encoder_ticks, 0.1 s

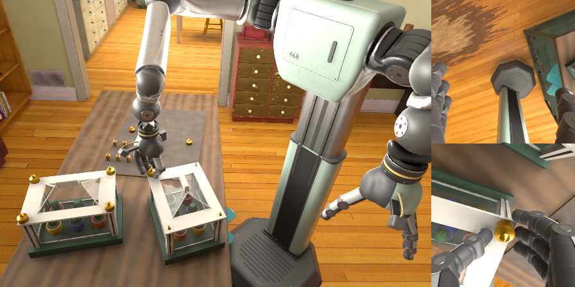R joints 101 26 -128 88 -58 11 -121, 571 -200 168, -1 -2 -100, 4 -100 2, 26, tips 0 -22 145, 23 19 147, 0 21 147, -23 20 147. L joints 145 60 -140 116 -80 22 -110, 448 383 377, -1 0 -100, 40 -92 0, 126, tips 0 76 145, 23 -74 147, 0 -74 147, -23 -74 147. Torso joints 924. Base. Camera 931 440 847, -56 -56 -61, -74 67 6
3196,2347,593,3045,1385,2172,668,26,0,-22,145,23,19,147,0,21,147,-23,20,147,3697,2734,450,3367,1141,2295,796,126,0,76,145,23,-74,147,0,-74,147,-23,-74,147,924,0,0,2048

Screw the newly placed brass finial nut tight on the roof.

3196,2346,593,3045,1388,2168,664,22,0,-17,145,23,14,147,0,23,147,-23,15,147,3696,2734,450,3367,1141,2295,795,126,0,76,145,23,-74,147,0,-74,147,-23,-74,147,924,0,0,2048
